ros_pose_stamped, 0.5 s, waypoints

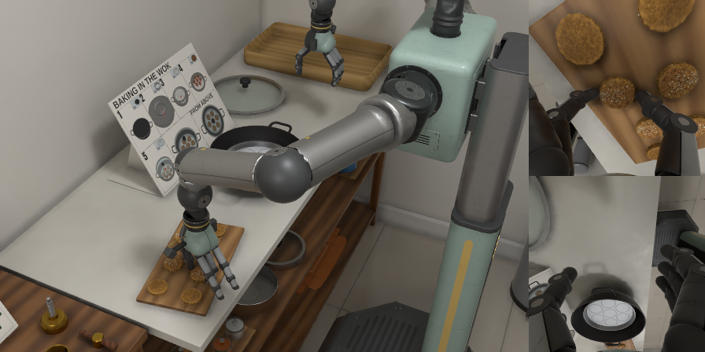R 455 -264 204, 0 0 -100, -100 -1 0, 104, tips 0 -62 145, 23 60 146, 0 60 146, -23 60 146. L 435 480 30, 0 0 -100, 94 -33 0, 45, tips 0 33 145, 23 -103 129, 0 -30 146, -23 -101 130. Base. Camera -202 1440 1150, 35 -72 -59, -89 -45 1
right_pose: {position: {x: 0.4550, y: -0.2638, z: 0.2037}, orientation: {x: 0.711, y: -0.704, z: -0.001, w: 0.001}}
right_gripper: {position: 0.1040}
right_thumb: {thumb_x: 0.0000, thumb_y: -0.0616, thumb_z: 0.1446}
right_index: {index_x: 0.0230, index_y: 0.0601, index_z: 0.1464}
right_middle: {middle_x: 0.0000, middle_y: 0.0601, middle_z: 0.1464}
right_ring: {ring_x: -0.0230, ring_y: 0.0601, ring_z: 0.1464}
left_pose: {position: {x: 0.4345, y: 0.4798, z: 0.0296}, orientation: {x: -0.817, y: -0.577, z: -0.001, w: 0.001}}
left_gripper: {position: 0.0450}
left_thumb: {thumb_x: 0.0000, thumb_y: 0.0330, thumb_z: 0.1452}
left_index: {index_x: 0.0230, index_y: -0.1026, index_z: 0.1292}
left_middle: {middle_x: 0.0000, middle_y: -0.0297, middle_z: 0.1464}
left_ring: {ring_x: -0.0230, ring_y: -0.1014, ring_z: 0.1304}
base: {forward: 0.0000, left: 0.0000, turn_left: 0.000}

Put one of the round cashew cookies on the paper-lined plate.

right_pose: {position: {x: 0.4551, y: -0.2633, z: 0.2039}, orientation: {x: 0.711, y: -0.704, z: -0.001, w: 0.002}}
right_gripper: {position: 0.1044}
right_thumb: {thumb_x: 0.0000, thumb_y: -0.0623, thumb_z: 0.1449}
right_index: {index_x: 0.0230, index_y: 0.0593, index_z: 0.1468}
right_middle: {middle_x: 0.0000, middle_y: 0.0593, middle_z: 0.1468}
right_ring: {ring_x: -0.0230, ring_y: 0.0593, ring_z: 0.1468}
left_pose: {position: {x: 0.4340, y: 0.4781, z: 0.0484}, orientation: {x: -0.816, y: -0.577, z: 0.000, w: 0.002}}
left_gripper: {position: 0.0258}
left_thumb: {thumb_x: 0.0000, thumb_y: 0.0259, thumb_z: 0.1442}
left_index: {index_x: 0.0230, index_y: -0.0941, index_z: 0.1363}
left_middle: {middle_x: 0.0000, middle_y: -0.0214, middle_z: 0.1454}
left_ring: {ring_x: -0.0230, ring_y: -0.0943, ring_z: 0.1360}
base: {forward: 0.0001, left: -0.0001, turn_left: 0.000}
